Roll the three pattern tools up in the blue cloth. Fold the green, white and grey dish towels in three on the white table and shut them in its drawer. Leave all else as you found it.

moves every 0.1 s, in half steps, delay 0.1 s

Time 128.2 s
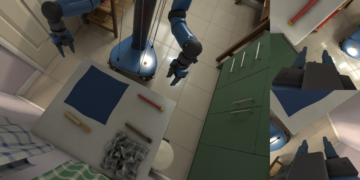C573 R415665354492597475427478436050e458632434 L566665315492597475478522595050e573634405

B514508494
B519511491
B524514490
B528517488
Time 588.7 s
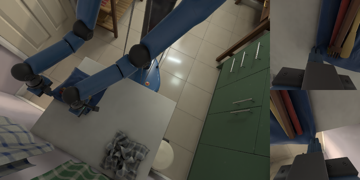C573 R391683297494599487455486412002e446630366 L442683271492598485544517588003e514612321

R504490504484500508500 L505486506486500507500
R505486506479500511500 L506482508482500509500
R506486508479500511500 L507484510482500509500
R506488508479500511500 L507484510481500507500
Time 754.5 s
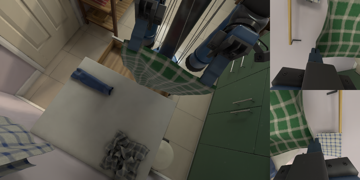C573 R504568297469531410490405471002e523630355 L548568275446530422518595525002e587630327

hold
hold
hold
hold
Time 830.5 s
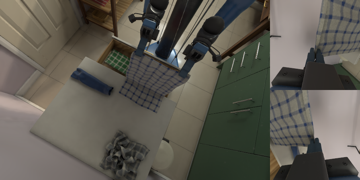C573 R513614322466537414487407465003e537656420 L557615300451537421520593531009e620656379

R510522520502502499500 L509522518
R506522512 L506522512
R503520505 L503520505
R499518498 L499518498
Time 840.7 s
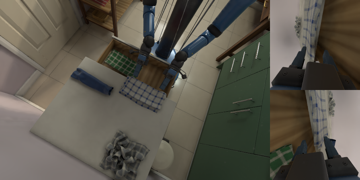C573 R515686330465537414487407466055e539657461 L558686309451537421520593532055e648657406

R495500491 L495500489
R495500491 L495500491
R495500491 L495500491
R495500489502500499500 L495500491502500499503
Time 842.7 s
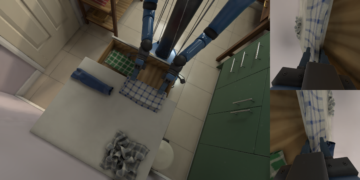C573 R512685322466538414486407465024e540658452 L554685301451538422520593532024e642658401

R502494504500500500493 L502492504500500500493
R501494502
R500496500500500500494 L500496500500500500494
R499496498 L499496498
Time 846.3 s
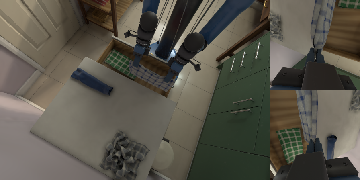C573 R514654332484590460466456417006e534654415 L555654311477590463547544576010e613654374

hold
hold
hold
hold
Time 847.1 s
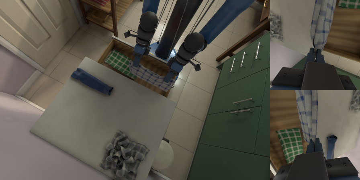C573 R514654332484590460466456417006e534654415 L555654311476590463547544576010e613654374

hold
R501512497 L501512497
R501526493 L501528493501500497500
R501542488 L501542488
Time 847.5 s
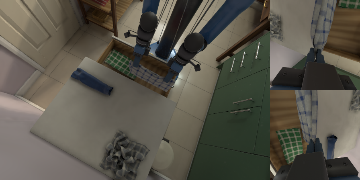C573 R514655332484590460466456417006e534654416 L556655311477590463547544576010e614654375

R500552487503500501500 L500552487502500499500
R499550489 L501552488
R500546496 L501546493
R502542499 L501542497
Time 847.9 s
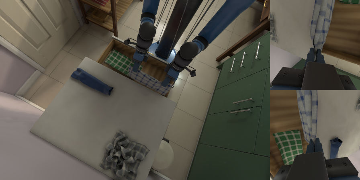C573 R513666330483591461466458416006e535655419 L556666308478591464548542577010e617655377

R501540502 L501540502
R503536505 L504536507
R505532511 L506532512
R508526516502500499500 L508526516502500499500
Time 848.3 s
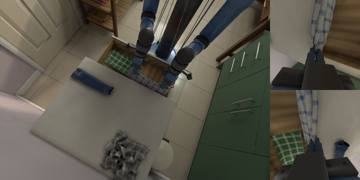C573 R514675330483591461466457416006e535657424 L556675308478590464548543577010e620657380

R510520520 L510520520
R512520523502500499500 L512520523502500499500
R513520525504500498500 L513522525504500498500
R512524528504500498500 L514526527504500495500
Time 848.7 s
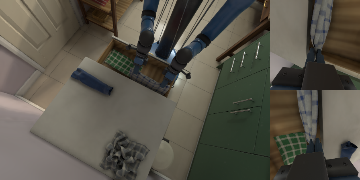C573 R516681334484591462466459416006e537658429 L558681313478591465548541577010e624658384

R515528528505500497500 L515530528504500495500
R516530530507500496500 L516532530505500497500
R516530530505500497500 L516532530505500497500
R516530530505500497500 L516532530505500497500
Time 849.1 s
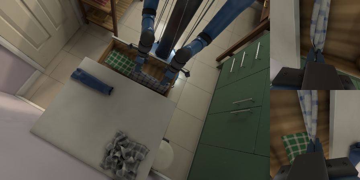C573 R519686339486593465465462414006e538658435 L561686318481593468549538578010e628658389

R516530530505500497500 L516532530505500497500
R516530530506500499500 L515532528505500497500
R515530528506500499500 L516532530505500497500
R515530528507500496500 L516532530505500497500
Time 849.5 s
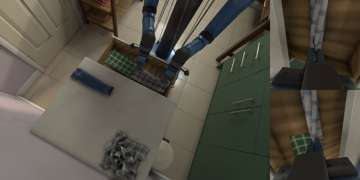C573 R522693346487594469465466413006e538659442 L564694325483594471550534580010e633659393

R513530529507500496500 L515532528504500495500
R511524526 L512526523504500495500
R508516516502500499500 L509518518504500498500
R505508509 L503508510
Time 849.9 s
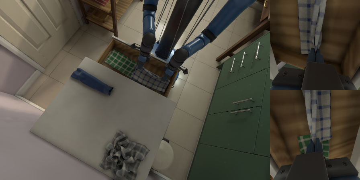C573 R525700353489596474464471411006e539659447 L568701332486596475551529581006e637659396

L501502502502500499490
hold
hold
hold
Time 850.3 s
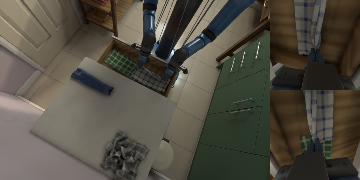C573 R526701354489596474464472411006e539659448 L568702333486596477551527582006e637659397

hold
hold
hold
hold
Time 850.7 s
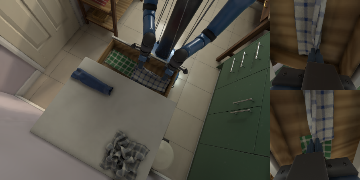C573 R526701354489596474464472411006e539659448 L568702333486596477551527582005e637659397

hold
hold
hold
hold
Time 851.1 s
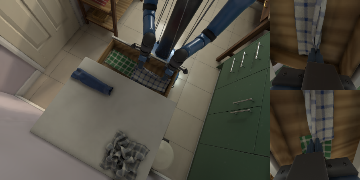C573 R526701354489596474464472411006e539659448 L568702333486596477551527582005e637659397

hold
hold
hold
hold
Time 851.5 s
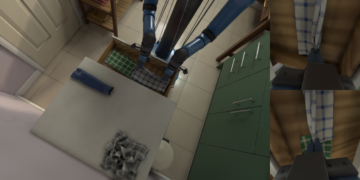C573 R526701354489596474464472411006e539659448 L568702333486596477551527582005e637659397

R501500502502500499500 L499500503
R502502504504500498500 L501502506502500499500
R503504505504500498500 L503504510504500498500
R504504507504498498500 L504506512504500498500
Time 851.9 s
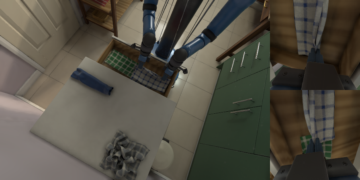C573 R526701355490596475464473411006e539659447 L568703333486596477551527582005e637659397

R502504508505498497500 L504506512504500498500
R502504508505500497500 L505504509505500497500
R504504507505500497500 L505504509505500497500
R504504507506500499500 L503506510504500498500
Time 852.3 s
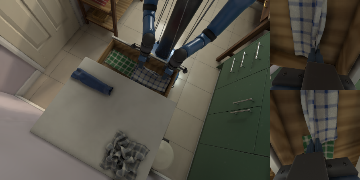C573 R527702356492597479464477410006e539659447 L569704336488597480551523583005e638659397

R504504507504500500500 L504506512504500498500
R505504509504500498500 L505506511504500498500
R504506507505500497500 L505506509504500498500
R503506505 L505506509504500498500
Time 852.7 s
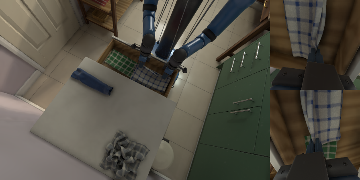C573 R528703358493598482464481409006e539659447 L570705338489598483552520583005e638659397

R503506505504500498500 L503506510505500497500
R502506508504500498500 L505508509505500497500
R502506508504500498500 L505508509504500498500
R504508507505500497500 L505506509504500498500
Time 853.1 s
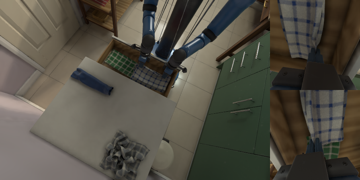C573 R528705359494599485464484408006e539659447 L571707340491599486552516584005e638659397

L503504505
hold
hold
hold
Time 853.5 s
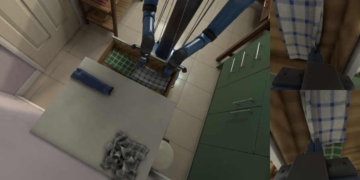C573 R529706360495599487464487408006e539659446 L571708341492599488552514584005e638659398

R501498502 L500498500500500500510
R501498502500500500505 L501498502499500498506
R501498502 L501498502
R501498502498502501511 L501498502500500500512
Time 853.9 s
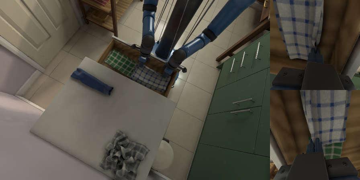C573 R529706360495599487464487408006e539659446 L572708341492599488552514584005e638659397

L501498502
R501498502501500502510 L501496502500500500512
hold
R501496502500500500504 L501498502500500500512
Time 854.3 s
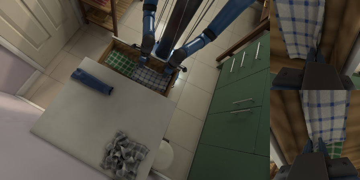C573 R529705361494599487463486408023e539659447 L572707341493599488552514584015e639659398

R502494504 L502494504
R502490504 L502488504502500499503
R503484505 L503482505
R503478505500500500505 L503478505
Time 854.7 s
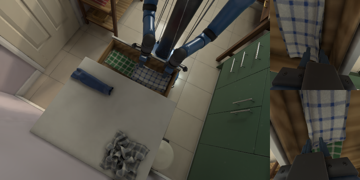C573 R529704361494599487463486408027e539659447 L572706342493599488552514584030e639659398

R501476506 L503476505
R500474504498500501503 L503472501498500501505
R496462500493500504500 L503458492493500504500
R490446494487500505500 L502442481488500506503
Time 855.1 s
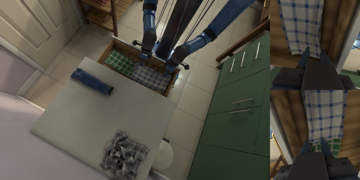C573 R529699362494599486463485408035e539659448 L573700343493599488552514584035e639659398

R485440492485500506500 L502434477485500510500
R484438490484500508505 L501432472485500510500
R484438490483500506500 L501432472484500508500
R485442492485500506500 L500436473486500507500
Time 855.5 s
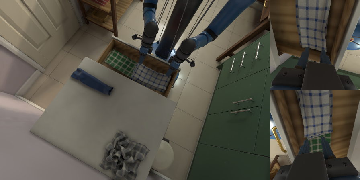C573 R527686361490596475464473411040e539659449 L573687338486596478551526582038e639659398

R490466494491500505500 L501462484491500505500
R496488497 L500488496496500502503
hold
hold
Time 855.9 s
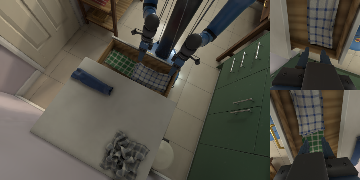C573 R524678359487594468465466413040e539659449 L573678334483594471550534580038e638659397

hold
L500500500
hold
hold
R494492485498506496500 L493490486502494504500
